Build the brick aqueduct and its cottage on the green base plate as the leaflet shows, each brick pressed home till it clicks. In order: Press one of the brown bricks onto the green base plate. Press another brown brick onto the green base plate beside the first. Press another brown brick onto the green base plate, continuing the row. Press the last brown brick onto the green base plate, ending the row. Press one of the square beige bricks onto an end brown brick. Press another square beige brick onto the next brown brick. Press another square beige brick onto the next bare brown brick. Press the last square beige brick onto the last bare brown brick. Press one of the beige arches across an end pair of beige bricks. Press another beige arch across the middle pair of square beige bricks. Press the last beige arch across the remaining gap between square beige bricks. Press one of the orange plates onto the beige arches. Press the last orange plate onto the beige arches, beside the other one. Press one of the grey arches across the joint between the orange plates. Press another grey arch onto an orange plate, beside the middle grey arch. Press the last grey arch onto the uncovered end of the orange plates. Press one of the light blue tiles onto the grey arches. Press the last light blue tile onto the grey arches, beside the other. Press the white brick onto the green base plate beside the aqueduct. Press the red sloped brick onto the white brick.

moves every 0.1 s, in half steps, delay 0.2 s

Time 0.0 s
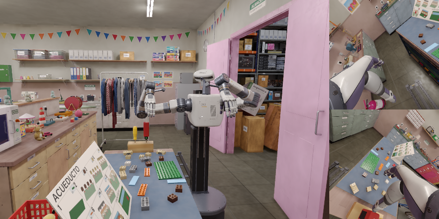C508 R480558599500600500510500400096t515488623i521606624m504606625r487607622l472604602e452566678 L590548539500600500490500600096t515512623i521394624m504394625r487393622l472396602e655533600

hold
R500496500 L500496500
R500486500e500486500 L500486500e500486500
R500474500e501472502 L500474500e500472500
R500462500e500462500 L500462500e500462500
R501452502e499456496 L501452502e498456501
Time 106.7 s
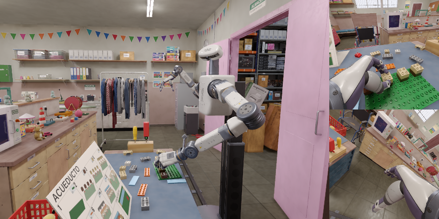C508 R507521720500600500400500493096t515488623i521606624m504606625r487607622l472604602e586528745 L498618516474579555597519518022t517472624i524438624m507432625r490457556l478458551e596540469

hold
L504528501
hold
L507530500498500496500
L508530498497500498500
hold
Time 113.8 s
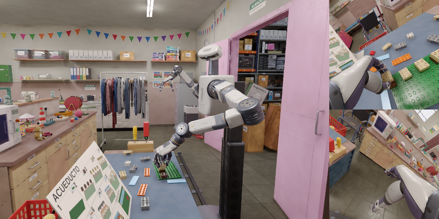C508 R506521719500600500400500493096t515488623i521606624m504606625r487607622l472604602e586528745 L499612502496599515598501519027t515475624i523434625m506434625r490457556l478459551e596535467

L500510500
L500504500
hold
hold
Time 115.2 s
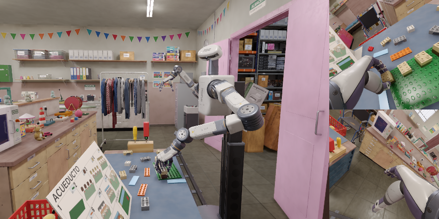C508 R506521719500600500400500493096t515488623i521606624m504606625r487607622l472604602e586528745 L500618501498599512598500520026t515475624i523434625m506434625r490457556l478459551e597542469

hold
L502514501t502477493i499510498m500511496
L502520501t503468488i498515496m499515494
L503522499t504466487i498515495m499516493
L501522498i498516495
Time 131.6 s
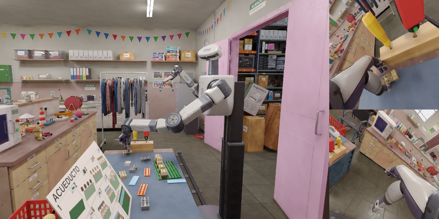C508 R506521719500600500400500493096t515488623i521606624m504606625r487607622l472604602e586528745 L436621592500600500536500407042t515481624i524424626m506425625r490460566l478461560e517563540

hold
hold
L500500500t500498500i500502500
Lt500494499i499504499m500503499r500500499l501500499
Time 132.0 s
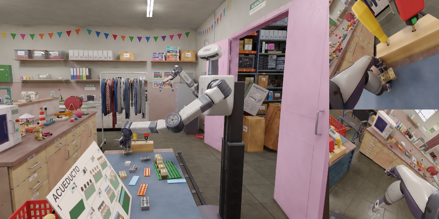C508 R506521719500600500400500493096t515488623i521606624m504606625r487607622l472604602e586528745 L436625593500600500536500407042t515481624i524424626m506425625r490460566l478461560e517563542

Lt500495500i500506500m500505500r499500500l501500500
Lt500496500i500506500r500500501
Lt500497500i500505500m500504500r500500501
Lt500497500i500506500m500505500
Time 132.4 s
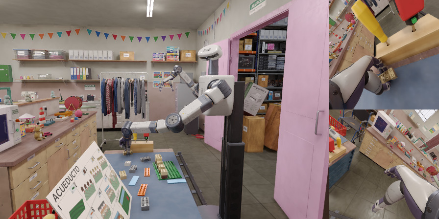C508 R506521719500600500400500493096t515488623i521606624m504606625r487607622l472604602e586528745 L436625593500600500536500407033t515477624i524429626m506428625r490460566l479461559e517563542

Lt500501500i500501500m500505500
Lm500502500
Lt501493499i499504499m500502499r500500499l500500499
Lt501484497i499508498m500504498r500500497l500500497
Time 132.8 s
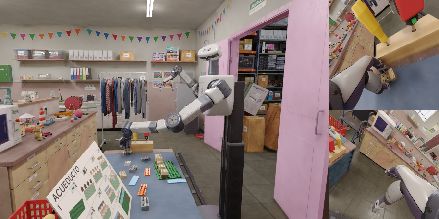C508 R506521719500600500400500493096t515488623i521606624m504606625r487607622l472604602e586528745 L436625593500600500536500407030t515477624i524433626m506433626r490460566l479461560e517563542

Lt502479495i499510497m500507497
Lt502481495r500500497l501500497
Lt502481495i499511497m500509497r500500497l501499497
Lr500500497
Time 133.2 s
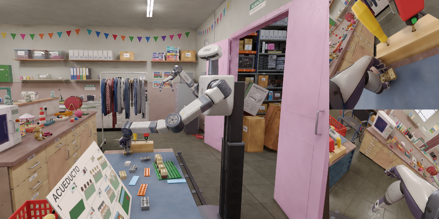C508 R506521719500600500400500493096t515488623i521606624m504606625r487607622l472604602e586528745 L436625593500600500536500407027t515475624i524433625m506433625r490460564l479461557e517563542

Lr500500497l500500498
L500496500500498500500r500500497l500500498
L501478498500496500500
L507458493500490500500r500499497l500499498
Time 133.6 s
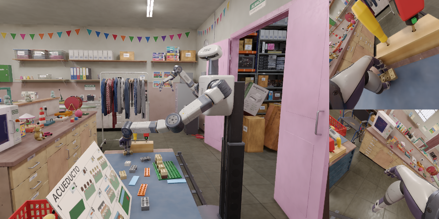C508 R506521719500600500400500493096t515488623i521606624m504606625r487607622l472604602e586528745 L436625593500600500536500407027t515475624i524434625m507433625r490460560l479460554e517563542

L520450475500480500500
L537456457500472500500
L551466443501466498500
L558476436501462498500r499499499l500499499
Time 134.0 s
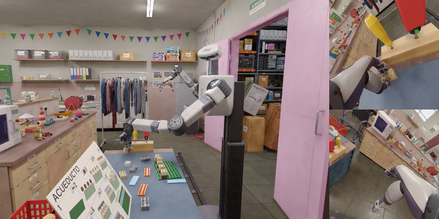C508 R506521720500600500400500493096t515488623i521606624m504606625r487607622l472604602e586528745 L439617589500600499546500411027t515475624i524434625m507433625r490459557l479459552e520566534

L561482433501460498500
L560484434501460498500
L560484434500460500500r500498499
L560486434500462500500
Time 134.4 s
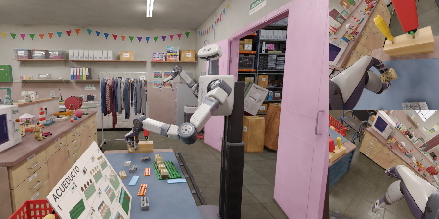C508 R506521719500600500400500493096t515488623i521606624m504606625r487607622l472604602e586528745 L451612575500600500569500427027t515475624i524434625m507433625r490458556l478458551e533573516

L561486432501462498500
L561486432501460498500
L561486432498460499500
L560486434498462499500
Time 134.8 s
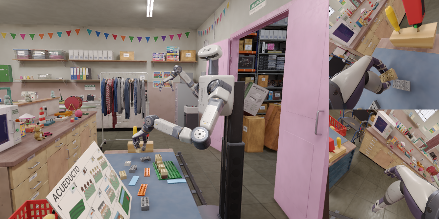C508 R506521719500600500400500493096t515488623i521606624m504606625r487607622l472604602e586528745 L464609561500600500587500450027t515475624i524434625m507433625r490457556l478458551e549576503

L560488434501462498500
L561488433501462498500
L559486431499462497500
L559488431498460499500
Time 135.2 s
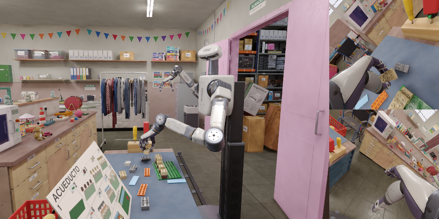C508 R506521719500600500400500493096t515488623i521606624m504606625r487607622l472604602e586528745 L477606547500600501597500477027t515475624i524434625m507433625r490457556l478458551e564575494

L560494434498460499500
L557500437500464500500
L546516447500468500500t503480494
L533530462499474497500
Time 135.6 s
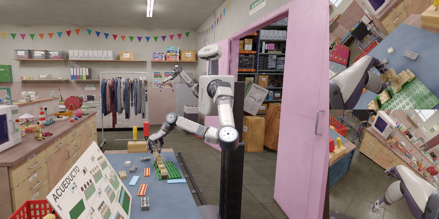C508 R506521719500600500400500493096t515488623i521606624m504606625r487607622l472604602e586528745 L490604532500600501600500506027t515475624i524434625m507433625r490457556l478458551e579571487

L516536480499482497500
L505534493
L500522500
L502512501
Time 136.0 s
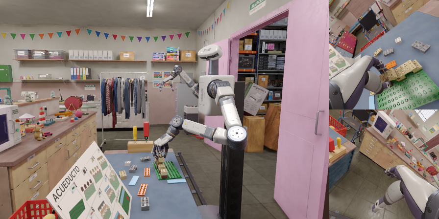C508 R506521719500600500400500493096t515488623i521606624m504606625r487607622l472604602e586528745 L496610525501600501597499523026t516475624i524434625m507433625r490457556l478458551e589570485

hold
L500502500
hold
hold
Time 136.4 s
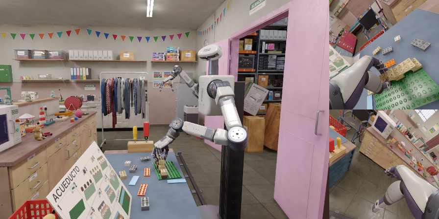C508 R506521719500600500400500493096t515488623i521606624m504606625r487607622l472604602e586528745 L496612525501600501597499523026t516475624i524433625m507433625r490457556l478458551e590571486

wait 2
L498500499499500502500
hold
L498502499499500502500
L499504502
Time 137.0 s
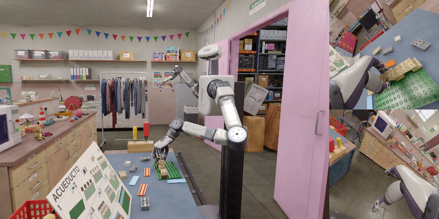C508 R506521719500600500400500493096t515488623i521606624m504606625r487607622l472604602e586528745 L496612525501600500597499523026t516475624i524433625m507433625r490457556l478458551e590571486

L499506502
L500506500
L500508500
L500510500
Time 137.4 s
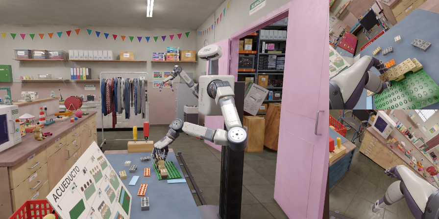C508 R506521719500600500400500493096t515488623i521606624m504606625r487607622l472604602e586528745 L495613525500600500597500523026t516475624i524434625m507433625r490457556l478458551e590572487

hold
hold
hold
L500502500t502485496i498508498m499506498
